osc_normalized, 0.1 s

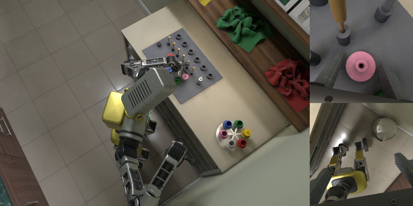R 280 -189 473, 0 0 -100, 0 -100 0, 110. L 267 457 26, 57 -1 -82, -1 -100 0, 61. Base. Camera 218 -345 1666, -7 32 -95, 97 24 1

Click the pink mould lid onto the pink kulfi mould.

[0.000, 0.000, 0.000, 0.000, 0.000, 0.000, -1.00, -0.003, 0.004, 0.004, 0.000, 0.001, 0.013, 0.40, 0.000, 0.000, 0.000]
